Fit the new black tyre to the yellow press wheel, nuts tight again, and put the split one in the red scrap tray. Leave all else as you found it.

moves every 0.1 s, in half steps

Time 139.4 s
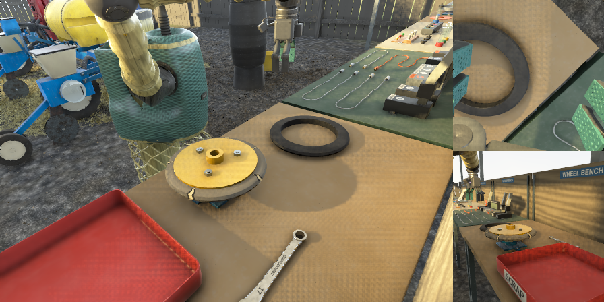C534 R548567472500600500535500594112e441505416

hold
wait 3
Re501494498
hold
Re503488497
R501502502
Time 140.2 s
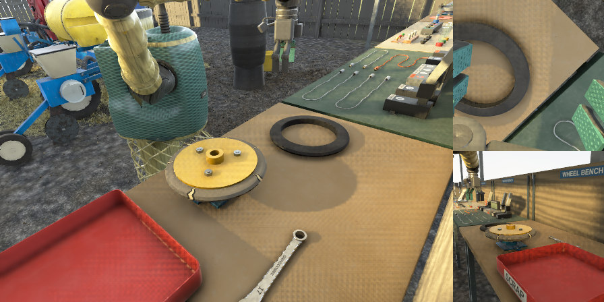C534 R548567472500600500535500594112e441503415

Re503486497
Re503484495
Re503480495
Re505482494
Re505482494
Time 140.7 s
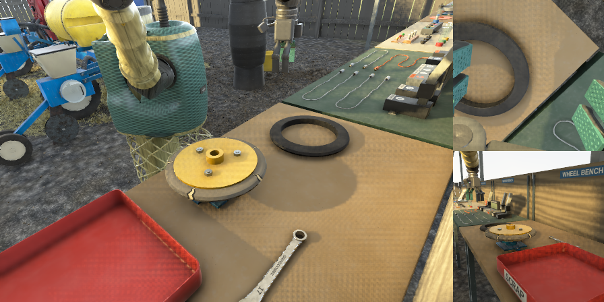C534 R548567472500600500535500594112e442499414

Re505480494
Re505478494
Re505476494
Re507476494
Re507474494
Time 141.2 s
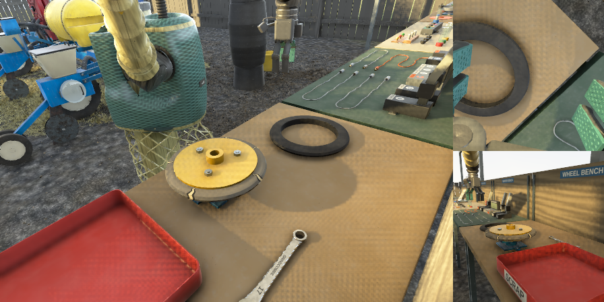C534 R548567472500600500535500594112e444493413

Re508472493
Re508472493
Re508470493
Re509470495
R498502501e509470495
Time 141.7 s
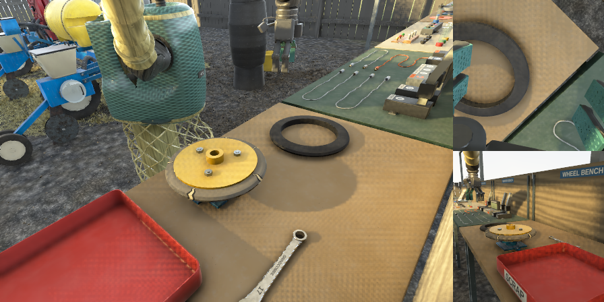C534 R548567472500600500535500594112e447485411

Re511470495
Re511468495
Re513468496
Re513470496
Re513470496
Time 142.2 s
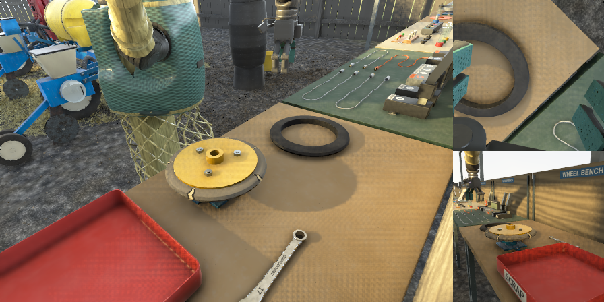C534 R547568472500600500535500594112e450477410

Re513470496
Re513470496
Re513470496
Re513470496
Re516470497
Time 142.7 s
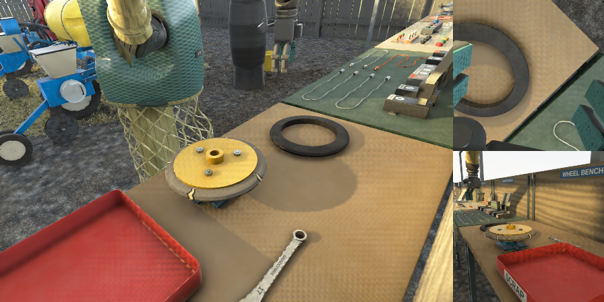C534 R547568472500600500535500594112e454468409

Re516470497
Re516470497
Re516470497
Re516470497
Re516472497
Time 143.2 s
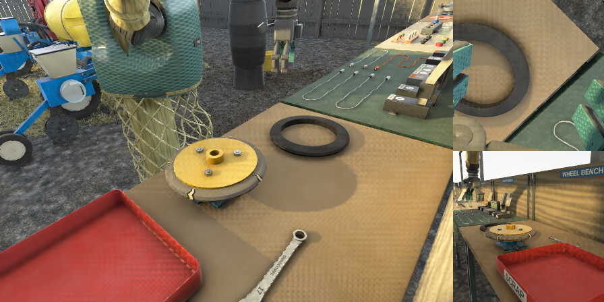C534 R548568472500600500535500594112e458460408

Re516472499
Re516474499
Re516474499
Re516474499
Re516474499
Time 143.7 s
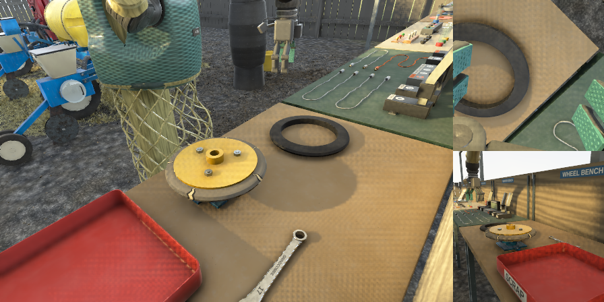C534 R548568472500600500535500594112e463453408

Re516476497
Re518476499
R500498500e518474499
Re518474499
Re521474500
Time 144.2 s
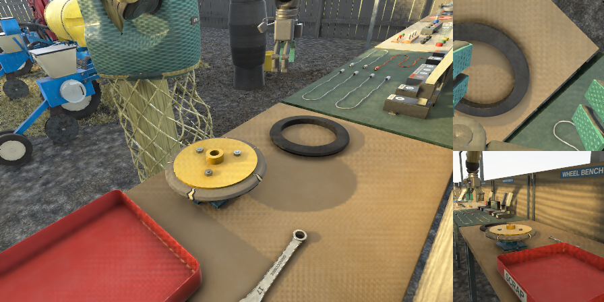C534 R548568472500600500535500594112e468446408

Re521474500
Re519478501
Re515482500
Re513484500
R498498501e511484501
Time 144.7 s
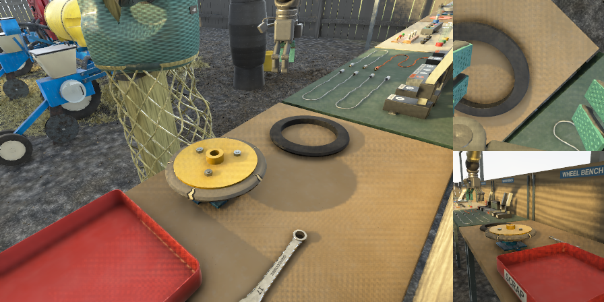C534 R548568472500600500535500594112e473441408

Re511486501
Re511488501
Re509488502
R501498502e509490502
Re506492500
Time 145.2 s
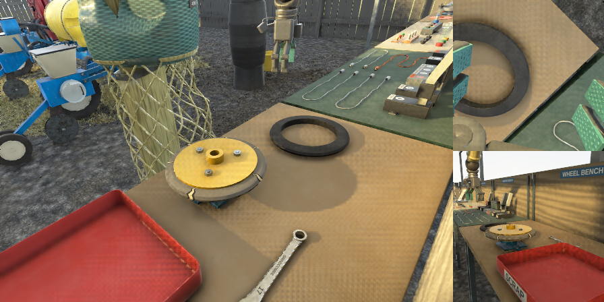C534 R548567472500600500535500594112e476437408

hold
Re504494501
hold
hold
hold
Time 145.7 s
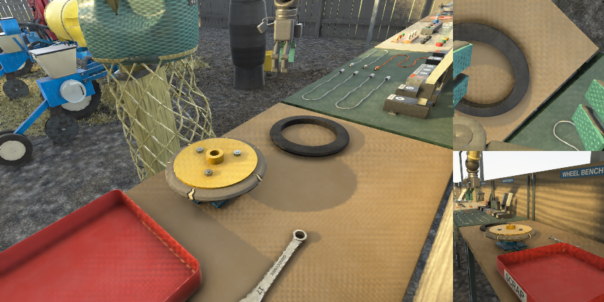C534 R548567472500600500535500594112e477436408

hold
hold
B501500496
B503500487
B506500475
B508500464
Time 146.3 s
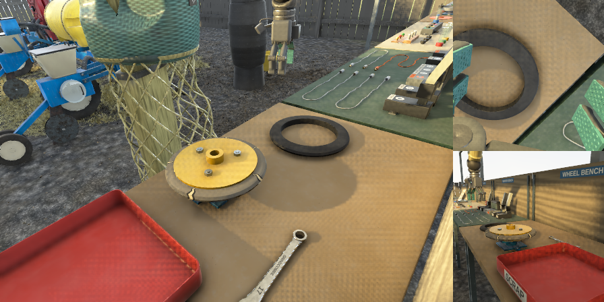C534 R544567465500600500540500592112e472436406

R497498497 B510500454
B513499445
B515499436
R499500498 B516499430
B517499426
